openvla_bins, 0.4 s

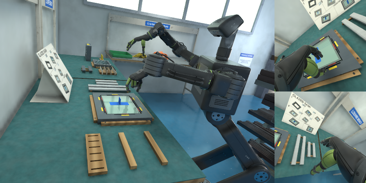R -10 -280 1242, -31 89 34, -95 -32 -1, 96, tips 15 -12 123, 21 106 124, 4 106 125, -13 107 122, -28 104 102. L -23 -10 1074, -17 93 33, 90 1 43, 40, tips 15 -19 124, 24 -74 125, 6 -75 125, -10 -40 65, -21 -39 59. Base. Camera 454, 14 -93 -34

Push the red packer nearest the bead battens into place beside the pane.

128 128 128 128 128 128 255 128 128 128 128 128 128 128 128 128 128 128 128 128 128 128 136 130 112 128 128 128 106 128 128 128 128 128 128 128 128 128 128 128 128 128 128 128 128 128 128
